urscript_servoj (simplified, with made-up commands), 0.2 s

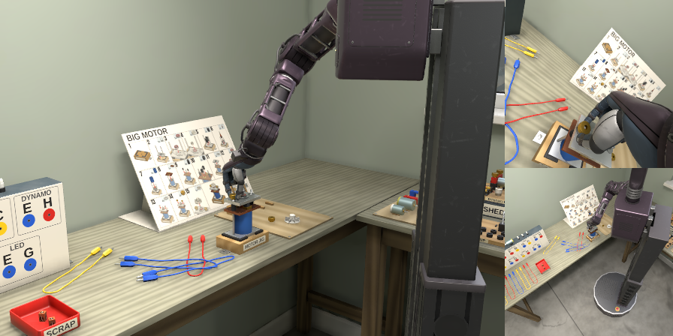R joints 53 51 -112 107 10 -76 132, 382 -248 149, 0 0 -100, 78 -63 0, 9, tips 13 24 104, 13 53 105, 5 37 53, -8 35 47, -18 35 43. Torso joints 926. Base. Camera 84 1118 599, 17 -95 -26, -98 -18 0
servoj([0.9215, 0.8864, -1.9594, 1.8743, 0.1714, -1.3187, 2.2959])
rq_move(226)
set_thumb([0.013, 0.024, 0.104])
set_index([0.013, 0.053, 0.105])
set_middle([0.005, 0.037, 0.053])
set_ring([-0.008, 0.035, 0.047])
set_little([-0.018, 0.035, 0.043])
set_torso([0.926])
set_base([0.000, 0.000, 0.0000])

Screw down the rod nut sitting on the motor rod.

servoj([0.9941, 0.9834, -2.0764, 1.8997, -0.0269, -1.0264, 2.0749])
rq_move(212)
set_thumb([0.013, 0.020, 0.104])
set_index([0.013, 0.056, 0.105])
set_middle([0.005, 0.037, 0.054])
set_ring([-0.008, 0.034, 0.047])
set_little([-0.018, 0.034, 0.044])
set_base([0.000, 0.000, 0.0001])
